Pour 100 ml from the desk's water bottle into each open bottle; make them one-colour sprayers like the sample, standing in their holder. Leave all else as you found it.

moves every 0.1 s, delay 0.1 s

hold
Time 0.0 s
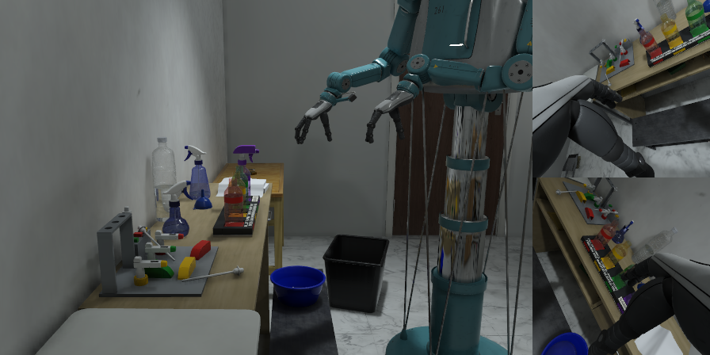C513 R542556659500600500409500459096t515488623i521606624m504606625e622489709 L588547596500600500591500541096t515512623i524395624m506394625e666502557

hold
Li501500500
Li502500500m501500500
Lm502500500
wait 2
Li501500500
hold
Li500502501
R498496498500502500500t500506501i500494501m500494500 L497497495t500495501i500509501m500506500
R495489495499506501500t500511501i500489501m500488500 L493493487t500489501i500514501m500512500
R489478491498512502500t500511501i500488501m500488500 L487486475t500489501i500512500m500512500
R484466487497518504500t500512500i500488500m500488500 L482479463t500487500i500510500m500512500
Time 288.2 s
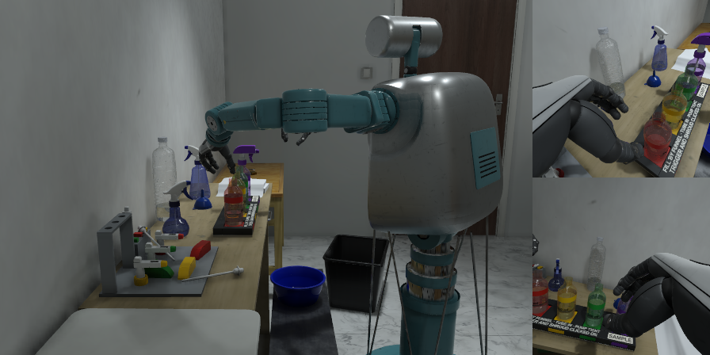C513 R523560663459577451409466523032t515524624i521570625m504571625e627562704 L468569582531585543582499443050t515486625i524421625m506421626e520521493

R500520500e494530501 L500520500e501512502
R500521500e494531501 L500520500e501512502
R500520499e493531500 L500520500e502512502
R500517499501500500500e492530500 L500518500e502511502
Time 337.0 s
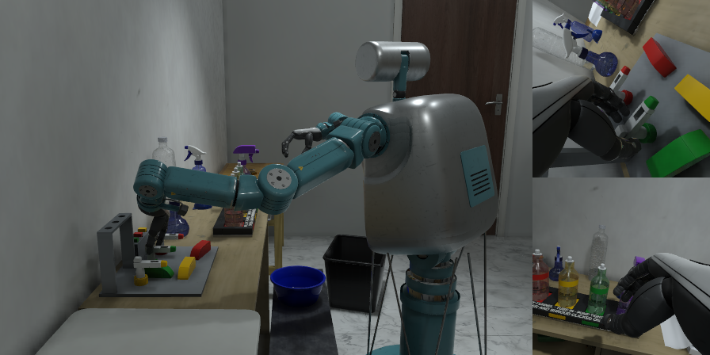C513 R523571663459577452409466523032t515524624i521570625m504571625e622582704 L427605528474597500497500400036t515479624i524428625m506428625e504566513

hold
hold
Lt500497500i500502500m500502500
Lt500495500i500504500m500504500
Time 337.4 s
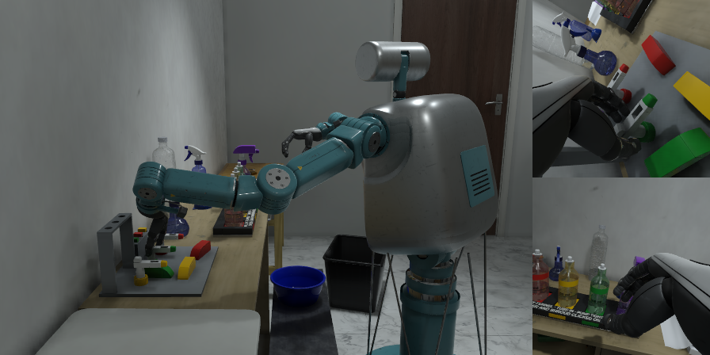C513 R523571663459577452409466523032t515524624i521570625m504571625e622582704 L427606528474597500497500400035t515479624i524428625m506428625e504566513

Lt500495500i500504500
Lt500495500i500504500m500504500
Lt500496500i500504500m500504500
Lt500496500i500504500m500504500
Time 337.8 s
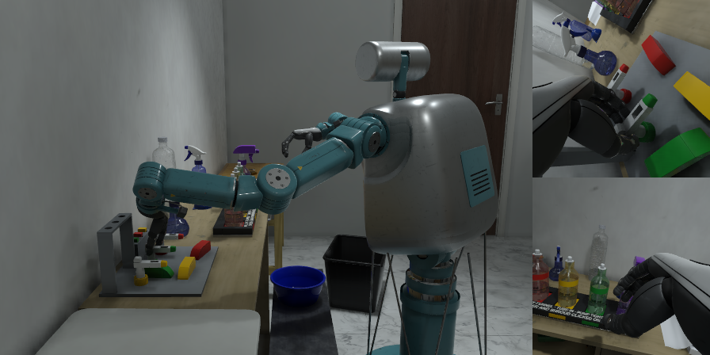C513 R523571663459577452409466523032t515524624i521570625m504571625e622582704 L427606528474597500497500400024t515473624i524434625m506433625e504566513

Lt500496500i500504500m500504500
Lt500496500i500504500m500504500
Lt500496500i500504500m500504500
Lt500496500i500504500m500504500
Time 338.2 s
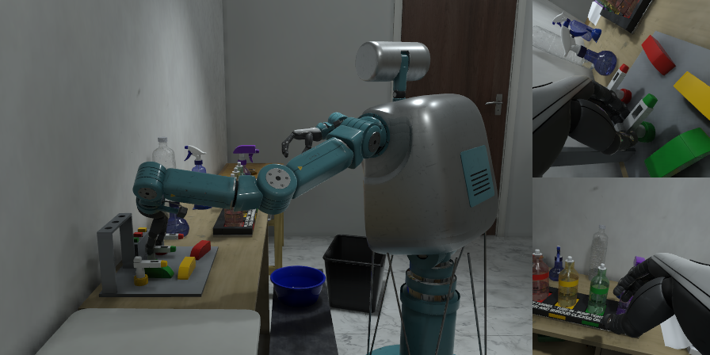C513 R523571663459577452409466523032t515524624i521570625m504571625e622582704 L427606528474597500497500400015t516468625i524438625m506438625e504566513

Lt499500500i500501500m500504500
Lt500494498i499502499m500502499
Lt501486496i499505498m500504498
Lt502480493i499508497m500506496
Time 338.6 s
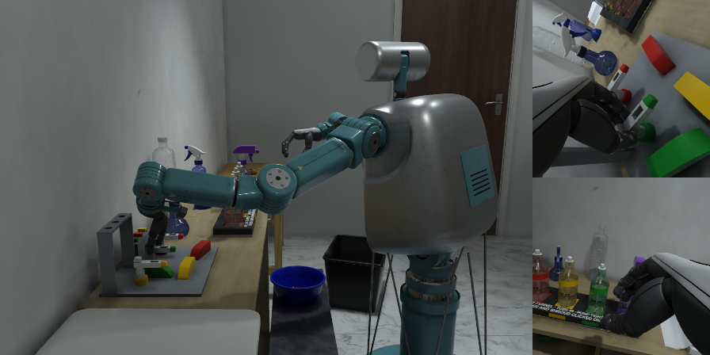C513 R523571663459577452409466523032t515524624i521570625m504571625e622582704 L427606527474597500497500400013t515467624i524439625m506439625e504566513

Lt502482494m500507497
Li498509497m500509496
hold
Lt501483494
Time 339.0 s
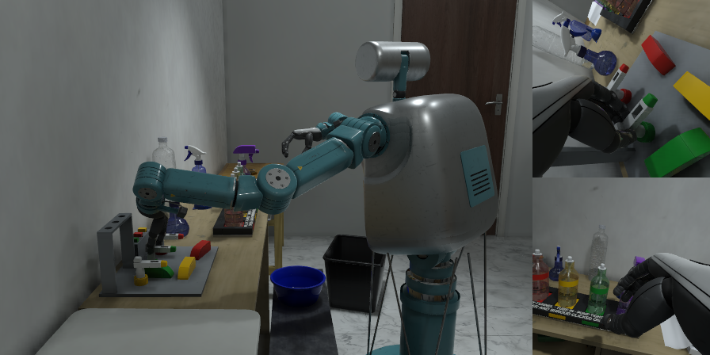C513 R523571663459577452409466523032t515524624i521570625m504571625e622582704 L427606527474597500497500400012t516466624i523439625m507439625e504566513

hold
hold
L500492500
L500483500
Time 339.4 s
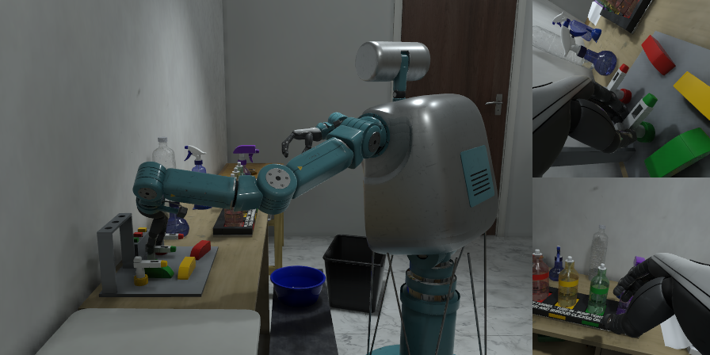C513 R523571663459577452409466523032t515524624i521570625m504571625e622582704 L427605527474597500497500400012t516466624i523439625m507439625e504566513

L501476501
L501473502500499499500e500487495
L503471509500497495500
L506472519501495489500
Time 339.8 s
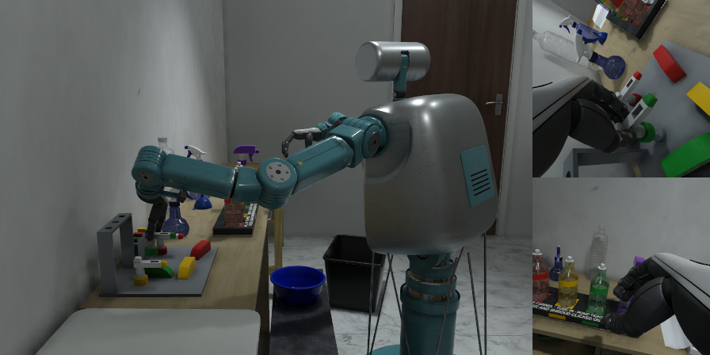C513 R523571663459577452409466523032t515524624i521570625m504571625e622582704 L428594529477597500499500400012t516466624i523439625m507439625e503560512

L511475533501492482500
L515478543500490476500
L518479551498489473500
L519478555496489473500
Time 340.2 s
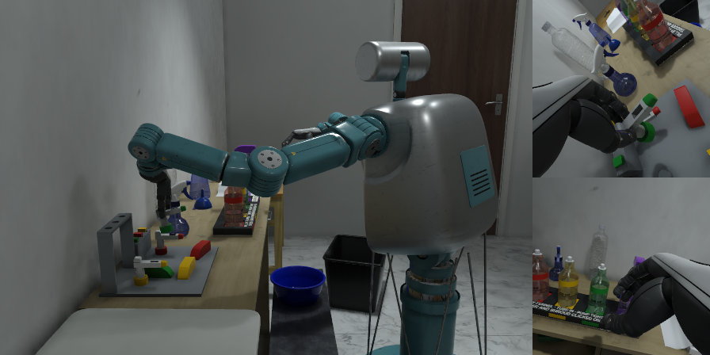C513 R523571663459577452409466523032t515524624i521570625m504571625e622582704 L434584546508600499512498401012t516466624i523439625m507439625e497555519

L519477557493489476500e482493534
L520476557490490479500e485487531
L521476557487490482500e488484529
L521478558485489486500e489482529
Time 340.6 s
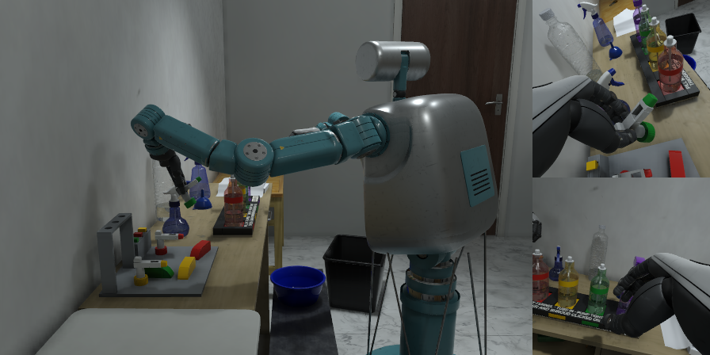C513 R523571663459577452409466523032t515524624i521570625m504571625e622582704 L443574569539591489523479405012t516466624i523439625m507439625e490551532

L522479558484489490500e491482529
L523478557483488494500e492480531
L524479557482486499500e493477531
L524479558482485504500e496472531
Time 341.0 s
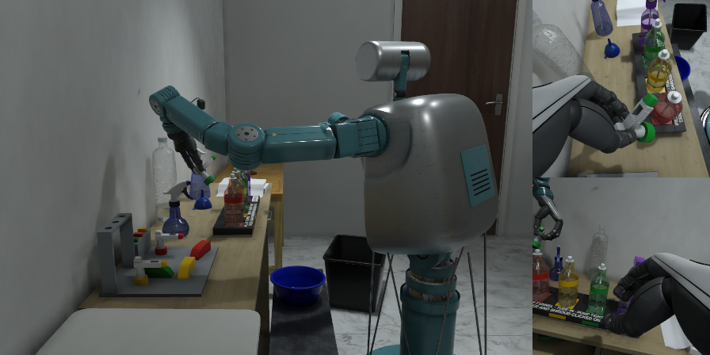C513 R523571663459577452409466523032t515524624i521570625m504571625e622582704 L452565593551583475536454419012t516466624i523439625m507439625e486542545

L525480557482483509500e499471532
L525481557483481513500e502467535
L525482557486479518500e505465537
L525483555488478522500e509466539
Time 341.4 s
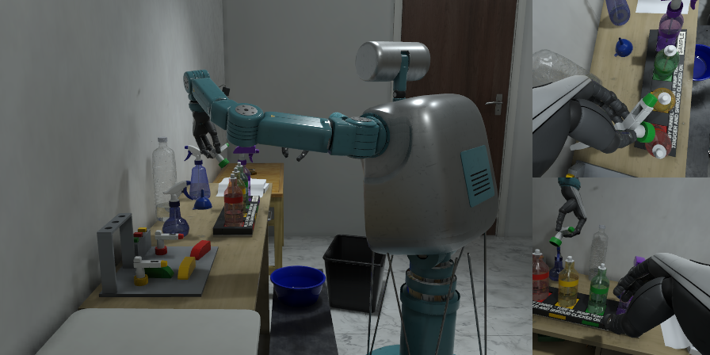C513 R523571663459577452409466523032t515524624i521570625m504571625e622582704 L461557617544584467563445445012t516466624i523439625m507439625e486529560

L525487552492478524500e513466537
L524492550495478525500e516469538
L522496545498478526500e519474538
L521503541501480526500e519481537
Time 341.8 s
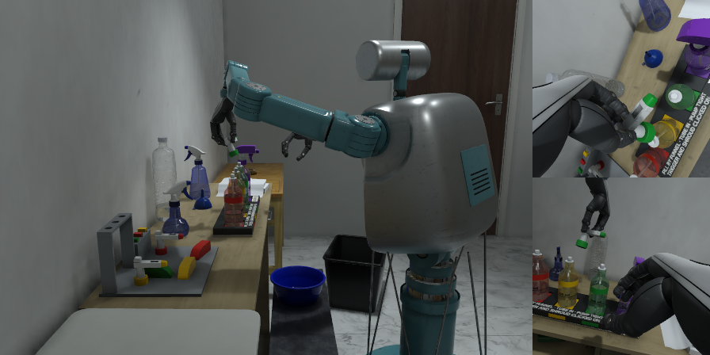C513 R523571663459577452409466523032t515524624i521570625m504571625e622582704 L470553638522592469592469475012t516466624i523439625m507439625e492516576

L517509534502483523500e519484530
L514512527503487519500
L510510518503491513500
L506509511502494508500
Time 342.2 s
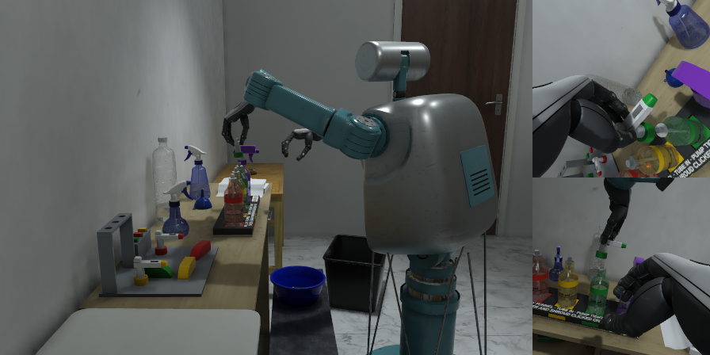C513 R523571663459577452409466523032t515524624i521570625m504571625e622582704 L475557650501596473600497493012t516466624i523439625m507439625e498512588

L502505506
hold
hold
hold
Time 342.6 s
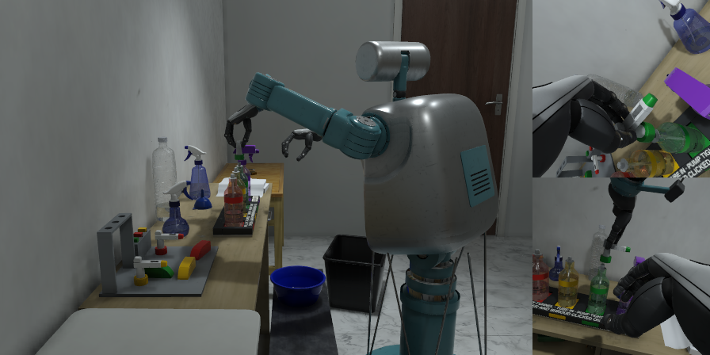C513 R523571663459577452409466523032t515524624i521570625m504571625e622582704 L475559652499597474600500496012t516466624i523439625m507439625e499513590

L500503497502501501500
L501505494504501501500
L500508495
L500511498
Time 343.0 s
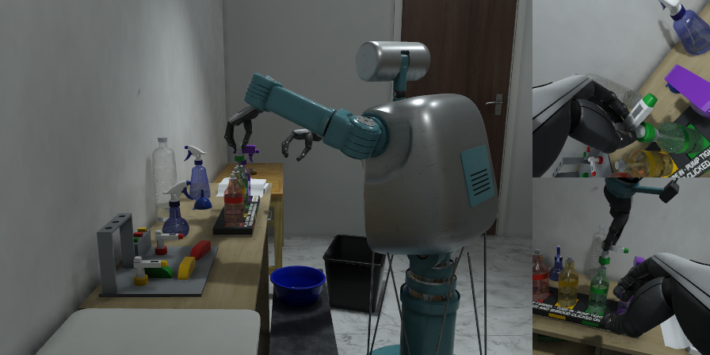C513 R523571663459577452409466523032t515524624i521570625m504571625e622582704 L476561650497597478600501495012t516466624i523439625m507439625e497513587

L500513500
L500512500
L500510500
L500509500500502500500
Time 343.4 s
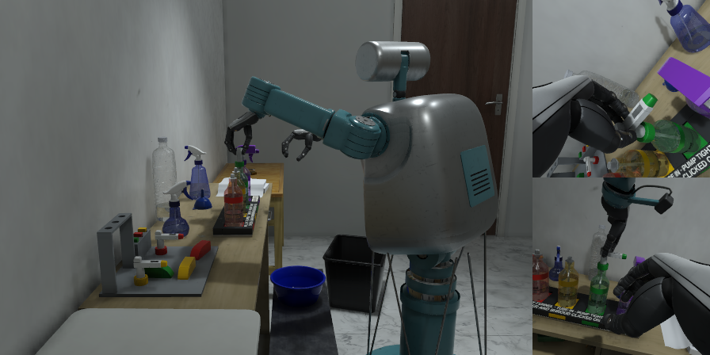C513 R523571663459577452409466523032t515524624i521570625m504571625e622582704 L476565650498597477600501495012t516466624i523439625m507439625e496516587

L500506500500509500500
L501502499500517500500
L502501498500528500500e490499474
L502501498500537500500
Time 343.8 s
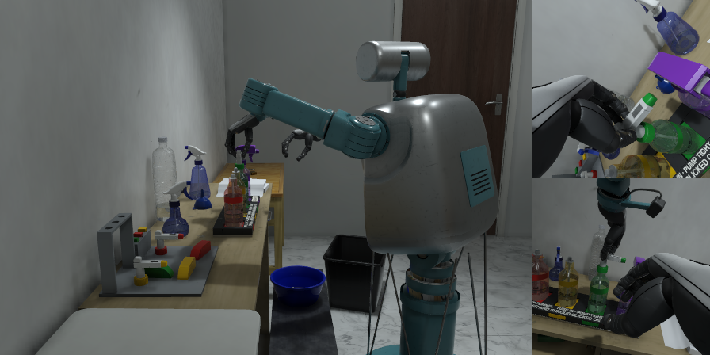C513 R523571663459577452409466523032t515524624i521570625m504571625e622582704 L476567650492597479596502472012t516466624i523439625m507439625e493516581

L502501498500541499500e487503460
L502501498500542499500
L501501497500542500500
L501501497500542500500
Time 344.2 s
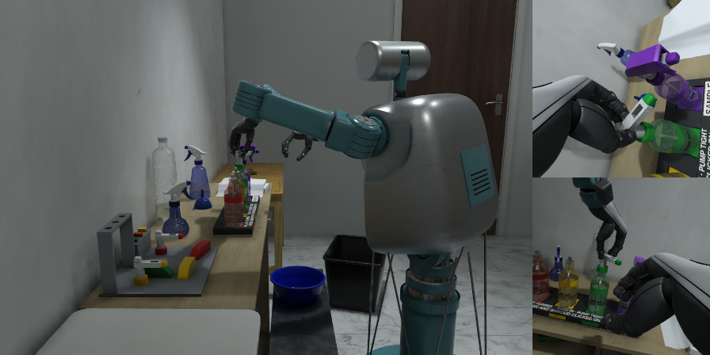C513 R523571663459577452409466523032t515524624i521570625m504571625e622582704 L476567650482597486563501423012t516466624i523439625m507439625e489519565

L500501497500542500500e493514468
L500501497500542499500
L499501497500541499500
L499501497500541500500
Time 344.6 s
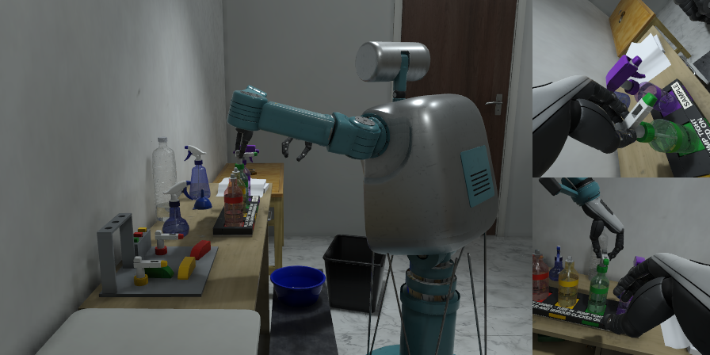C513 R523571663459577452409466523032t515524624i521570625m504571625e622582704 L476567649477597499509501400012t516466624i523439625m507439625e487525554

L498501497500542500500
L498501497500542500500e498511504
L498501498500542500500
L498501498500542500500i500509497m498509496
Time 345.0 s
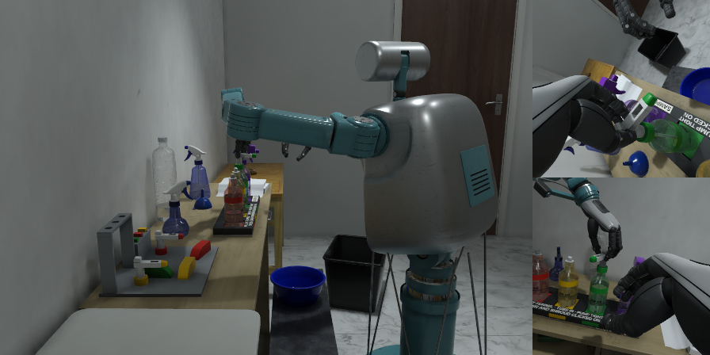C513 R523571663459577452409466523032t515524624i521570625m504571625e622582704 L476567649481597512451501413012t516466624i523439625m507439625e486530555

L497501499500542500500
L497501499500541501500
L498501500500534501500i499508498m500508497
L499501500500525500500
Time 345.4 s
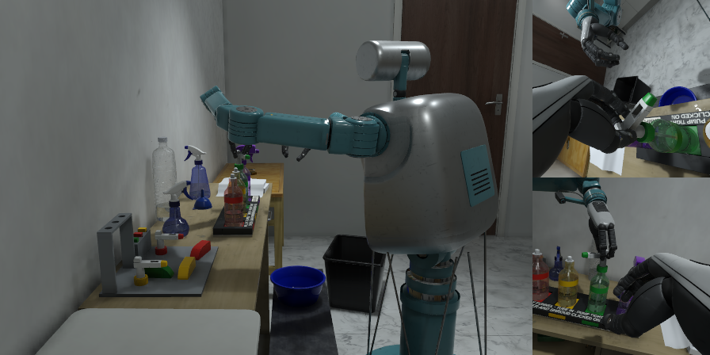C513 R523571663459577452409466523032t515524624i521570625m504571625e622582704 L475567649490597521412501452012t516466624i525439625m505439624e486534568

L499501500499513500500
L500501500499505501500
hold
hold
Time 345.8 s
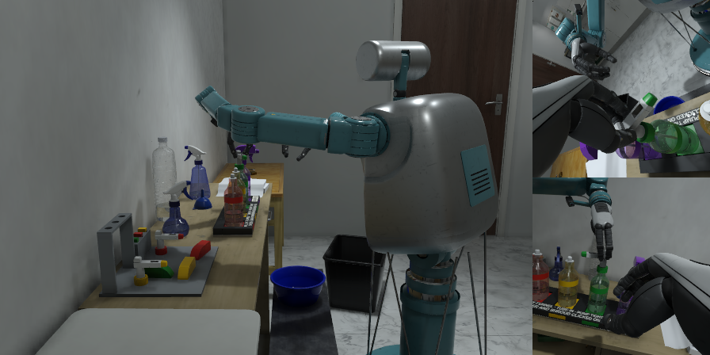C513 R523571663459577452409466523032t515524624i521570625m504571625e622582704 L476567649493597521407501463012t516466624i525439626m506439625e487534572

hold
hold
hold
hold
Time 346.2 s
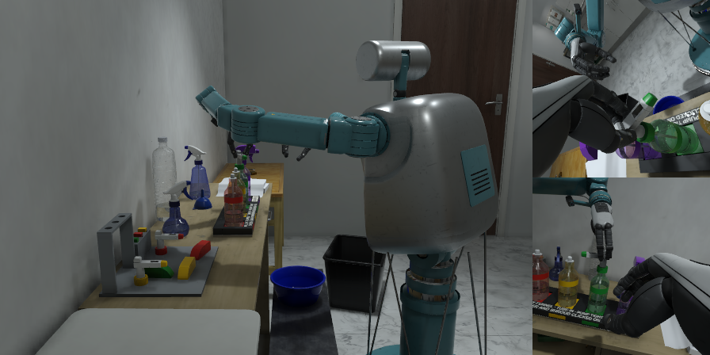C513 R523571663459577452409466523032t515524624i521570625m504571625e622582704 L476567649493597521407501463012t516466624i525439626m506439625e487534572

hold
Lt501489497i499506498m500505498
Lt500497500i500501500m500501500
Lt500501500i500499500m500499500
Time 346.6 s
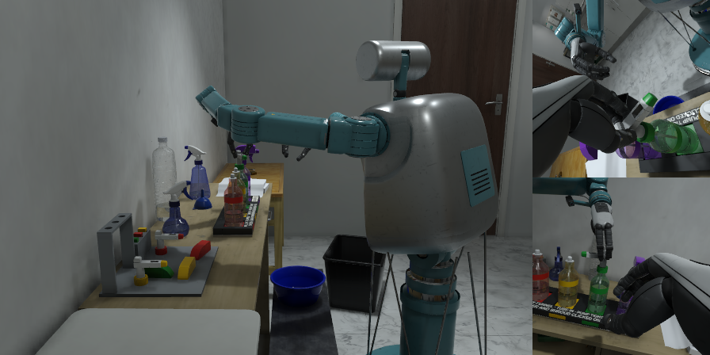C513 R523571663459577452409466523032t515524624i521570625m504571625e622582704 L476567649492597521407501463013t516467624i525439626m506439625e487534572

Lt500501500i500498500m500498500
L499501500t500502500i500498500m500498500
Lt500502500i500498500m500498500
Lt500507500i500493500m500493500
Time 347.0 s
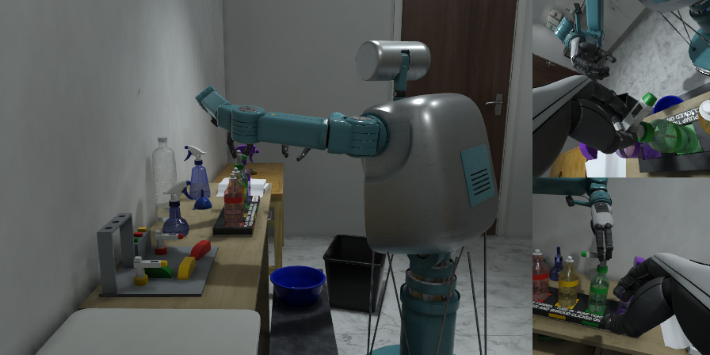C513 R523571663459577452409466523032t515524624i521570625m504571625e622582704 L475567649492597521407501463017t516469625i525436626m506436625e487534573

Lt500510500i499491500m500491500
hold
Lt499505500i499497500
hold
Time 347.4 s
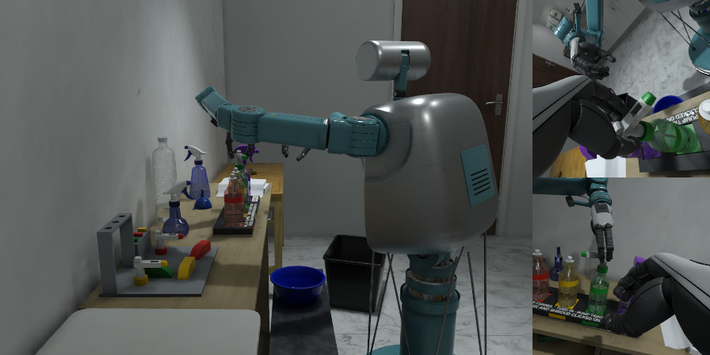C513 R523571663459577452409466523032t515524624i521570625m504571625e622582704 L475567649492597521407501463035t516478625i524428626m506428625e487534573

hold
L500499500500499500500t500502500i500499500m500499500
L500495500500496500500
L500490500500492500500t500501500e499492491
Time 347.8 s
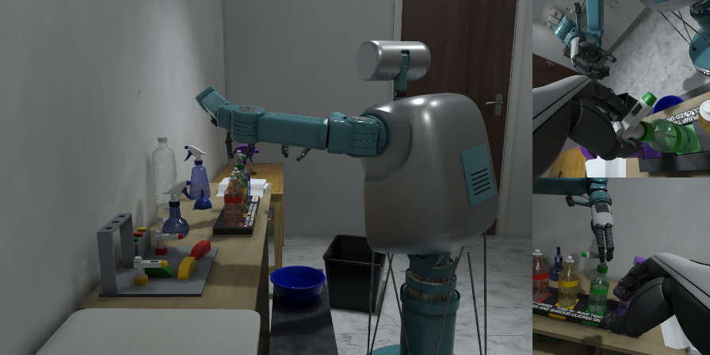C513 R523571663459577452409466523032t515524624i521570625m504571625e622582704 L475566649492597521408501461037t515479625i524427626m506427625e487534572

L501485500500486500500
L501484500499478500500
L502490501499468499500
L502497501500460499500e498491466
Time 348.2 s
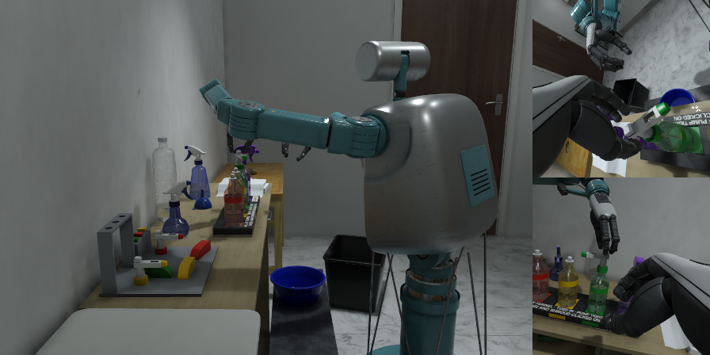C513 R523571663459577452409466523032t515524624i521570625m504571625e622582704 L475561649486598516424500435038t515480625i524427626m506427625e486530564

L502500501500454499500
L502499502500451499500
L502499503500449498500
L501500502500449498500
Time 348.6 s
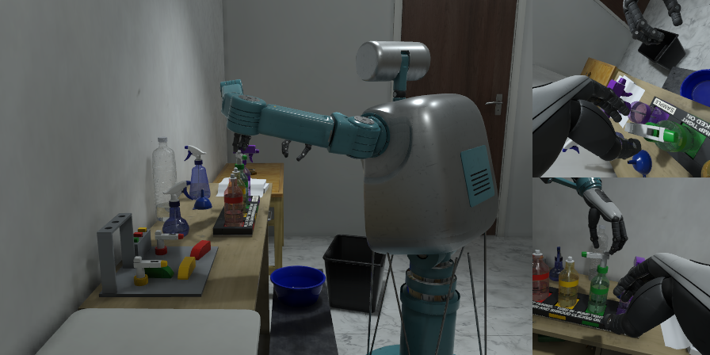C513 R523571663459577452409466523032t515524624i521570625m504571625e622582704 L476561649480598503483500401038t515480625i524427626m506427625e487524554

L500500502500449498500e506479507
L499499503501448498500
L499499502501445498500
L499500502501442498500e512478537
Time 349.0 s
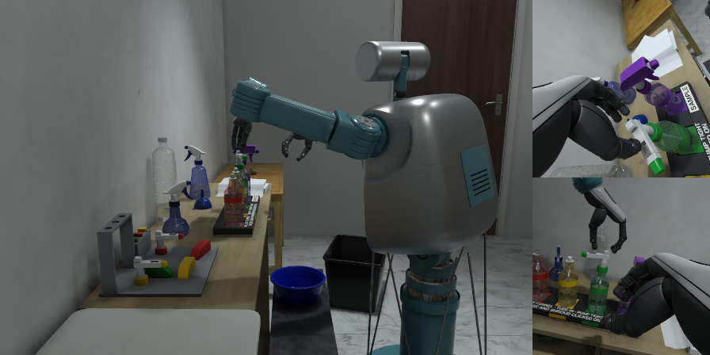C513 R523571663459577452409466523032t515524624i521570625m504571625e622582704 L476561649485598490555500416038t515480625i524427626m506426625e490516560

L498500501502441499500
L498499501502441500500
L499500500501445500500e518491545
L500501500501450499500
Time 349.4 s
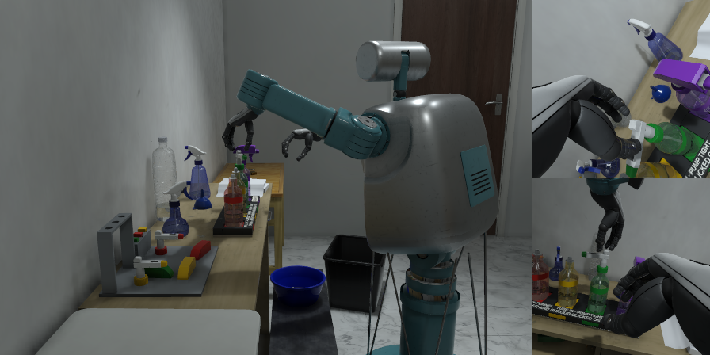C513 R523571663459577452409466523032t515524624i521570625m504571625e622582704 L475561649497599485599501484038t515480625i524427626m506426625e496510579

L500503499501458500500
L500512499500468500500e512503526
L500517499500478500500e510500517
L500514500500487500500
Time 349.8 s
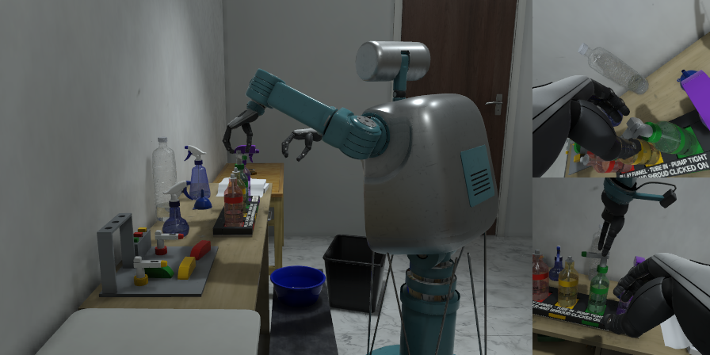C513 R523571663459577452409466523032t515524624i521570625m504571625e622582704 L476565649504599486595500532038t515480625i524427626m506426625e500510590

L500509500500493500500t500494500i500507500m500505500
R500500500 L500505500500497500500
Lt500494500i500507500m500505500
Lt500495500i500507500m500505500
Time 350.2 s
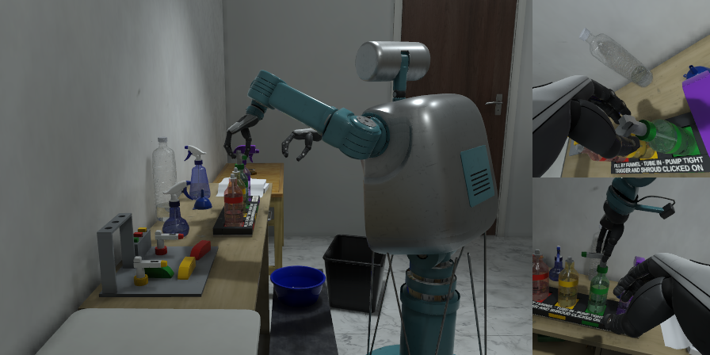C513 R523571663459577452409466523032t515524624i521570625m504571625e622582704 L476567649505599487592501538027t515474625i524433626m506431625e501511592

Lt500495500i500507500m500505500
Lt500495500i500507499m500505500
Lt500495500m500505500
Lt500495500i500501500m500505500
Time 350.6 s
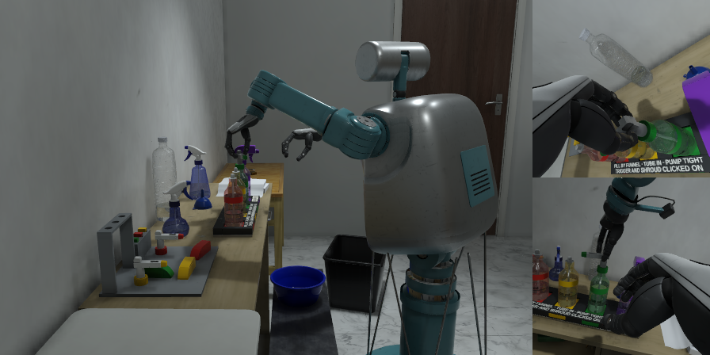C513 R523571663459577452409466523032t515524624i521570625m504571625e622582704 L476567649505599487592501538016t515469625i524440626m506437625e501511592

Lt500500499m500505500
Lm500502500
Lt500492497i499506498m500502498
Lt501484496i499508497m500504497
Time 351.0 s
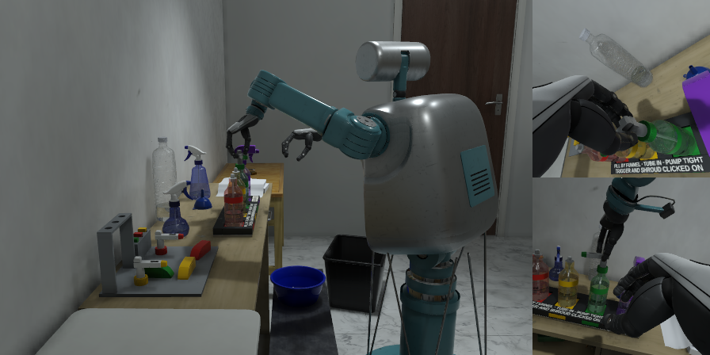C513 R523571663459577452409466523032t515524624i521570625m504571625e622582704 L476567649505599487592501538014t515469624i524440626m506440625e501511592

Lt502479494i498510497m500507497
Li498510497
L500499500500504500500m499508497
L500500500500512500500i498511496
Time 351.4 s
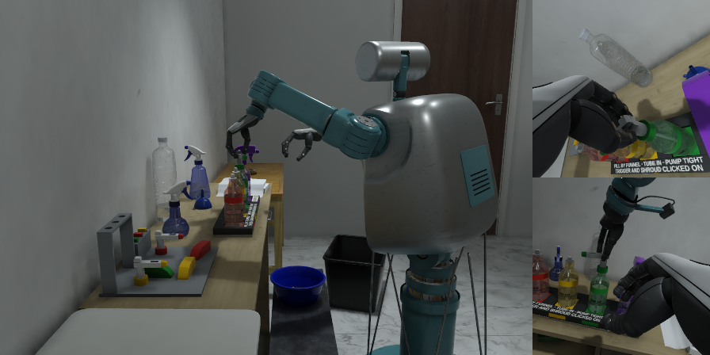C513 R523571663459577452409466523032t515524624i521570625m504571625e622582704 L476567649505599487593501536012t516466624i524440626m506440625e501511592

L500500500500523500500
L500500500500534500500
L500500500500540500500e486497466
L500500500500543499500
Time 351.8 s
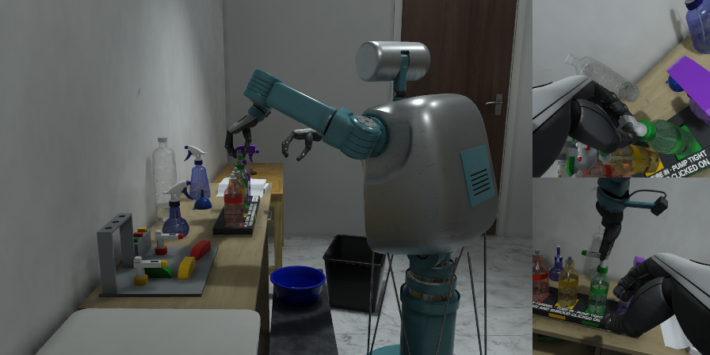C513 R523571663459577452409466523032t515524624i521570625m504571625e622582704 L475567649498599486600501493012t516467624i524440626m506440625e496510581

L500500500500543499500e486503460
L500500500500543500500
L500500500500543500500
L500500500500544499500e490512465
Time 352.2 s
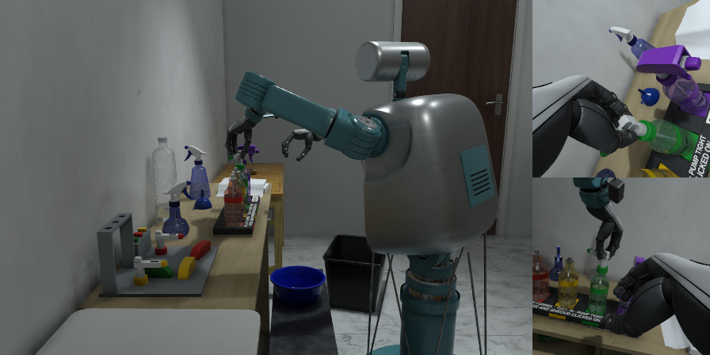C513 R523571663459577452409466523032t515524624i521570625m504571625e622582704 L475567649490599489577500436012t516467624i524440626m506440625e491513566

L500500500500544499500
L500500500500543500500
L500500500500543500500
L499500500500544500500
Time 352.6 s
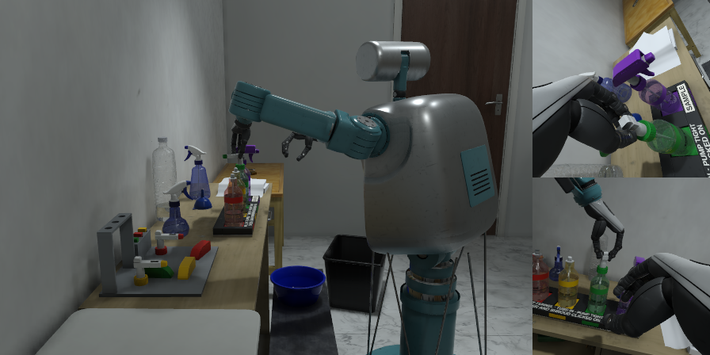C513 R523571663459577452409466523032t515524624i521570625m504571625e622582704 L475567649486599496525499403012t516467624i524440626m506440625e488520555

L499500500500544500500t500482494
L499500500500544500500e496516508
L500500500500544500500
L501500500500544500500
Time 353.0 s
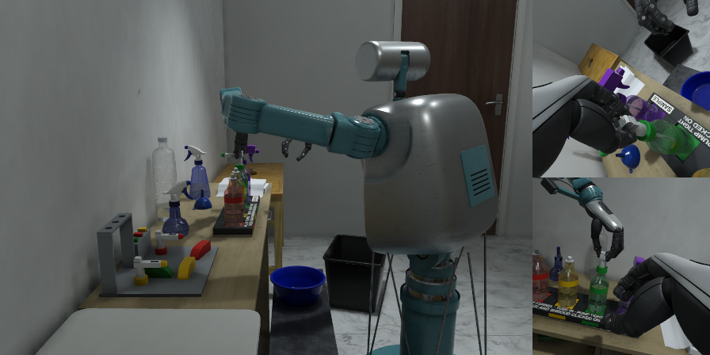C513 R523571663459577452409466523032t515524624i521570625m504571625e622582704 L475567650487599505463500407012t515467624i524440626m506440625e486527558

L501500500500544500500
L501500500500544501500e504506537
L501500500500540501500
L500499501500532500500
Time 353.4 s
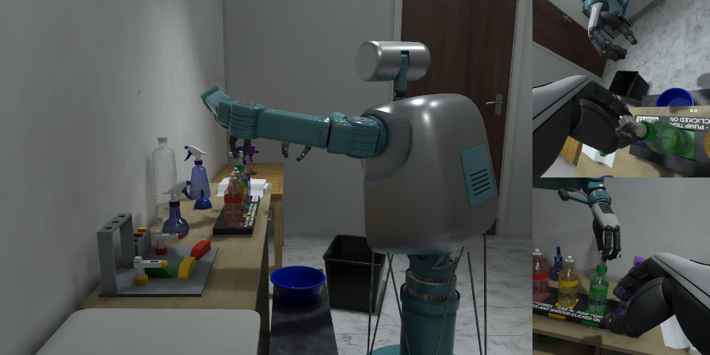C513 R523571663459577452409466523032t515524624i521570625m504571625e622582704 L475567650492599511417500445012t515467624i524440626m506440625e487531572

L500500500500521500500
L500500500500510501500
hold
L500499500
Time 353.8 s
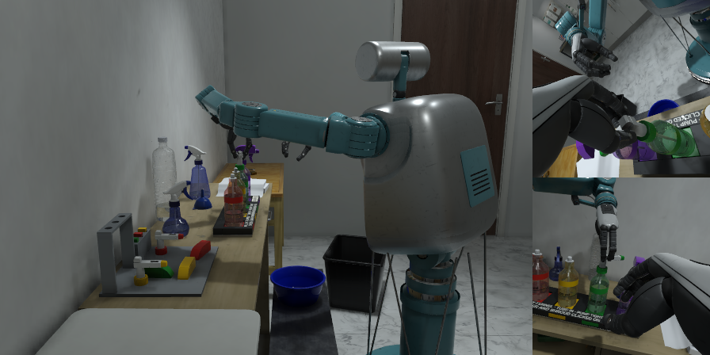C513 R523571663459577452409466523032t515524624i521570625m504571625e622582704 L475567650494599513407500462012t515467624i524440626m506440625e489531579

hold
hold
hold
hold
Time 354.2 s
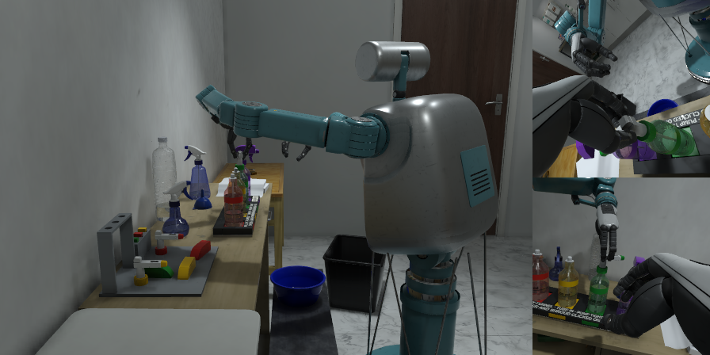C513 R523571663459577452409466523032t515524624i521570625m504571625e622582704 L475567650494599513408499462012t515467624i524440626m506440625e489531579

hold
hold
hold
L500499500t501484495i498510496m500507497
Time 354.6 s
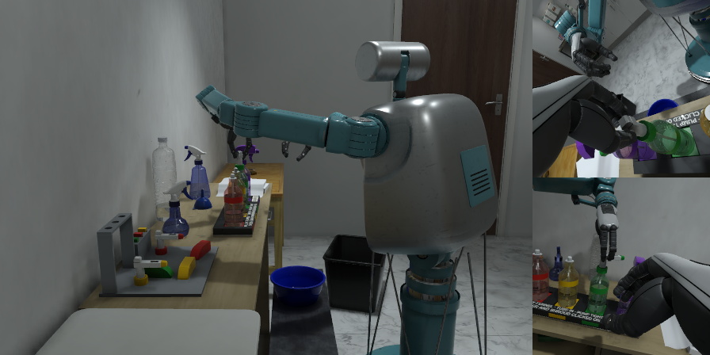C513 R523571663459577452409466523032t515524624i521570625m504571625e622582704 L475567650494599513408499462012t515467624i524440626m506440625e489531579

Lt500493498i499505499m500503499
Lt500501500i500499500m500499500
L500499500
Lt500501500i500498500m500498500
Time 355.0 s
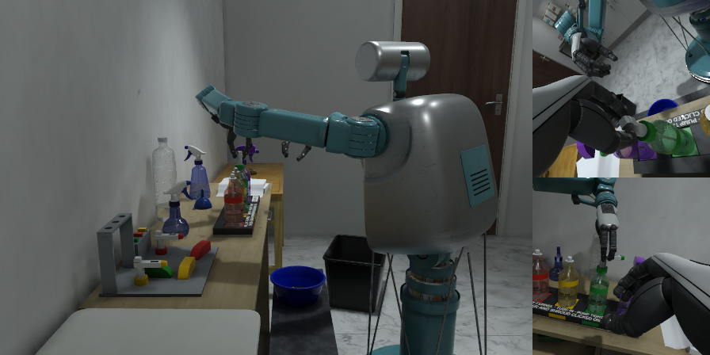C513 R523571663459577452409466523032t515524624i521570625m504571625e622582704 L475567650494599513408499462015t515469625i524439626m506439625e489531579

Lt500502500i500498500m500498500
Lt500503500i500496500m500496500
Lt500509500i500491500m500491500
Li500491500m500491500
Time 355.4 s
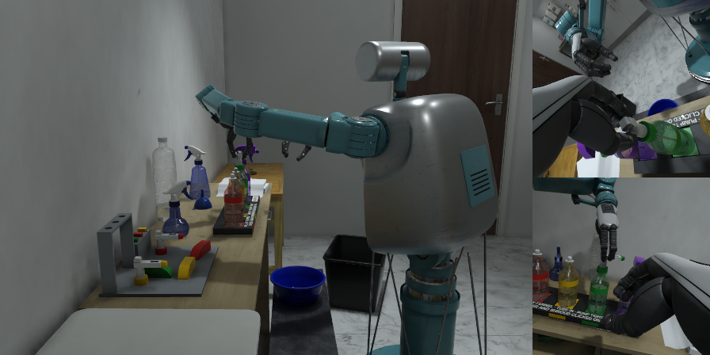C513 R523571663459577452409466523032t515524624i521570625m504571625e622582704 L475567650494599513408499462023t515473625i524434626m506434625e489531579

hold
Lm501497500
Li500499499
hold
